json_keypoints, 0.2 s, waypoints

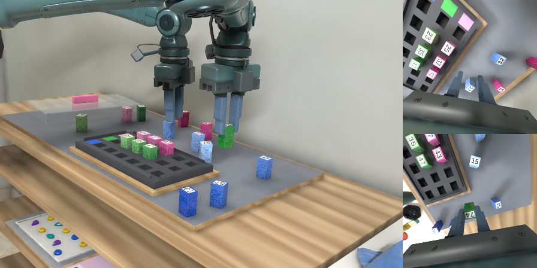R 545 -93 123, 0 0 -100, 99 16 0, 24. L 535 115 95, 5 0 -100, 78 63 4, 33. Base. Camera 83 -792 358, 48 83 -29, 87 -49 6
{"right": {"points": [544.6, -93.1, 243.0, 523.4, -96.3, 122.9, 566.4, -89.5, 123.0]}, "left": {"points": [529.5, 115.6, 215.1, 555.8, 132.1, 96.2, 514.9, 98.8, 94.2]}, "base": [0.0, 0.0, 0.000]}

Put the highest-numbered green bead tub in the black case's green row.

{"right": {"points": [519.8, -82.9, 243.0, 506.5, -92.7, 122.9, 533.4, -72.4, 123.0]}, "left": {"points": [553.6, 154.8, 214.9, 578.8, 175.1, 96.3, 545.4, 134.3, 94.0]}}
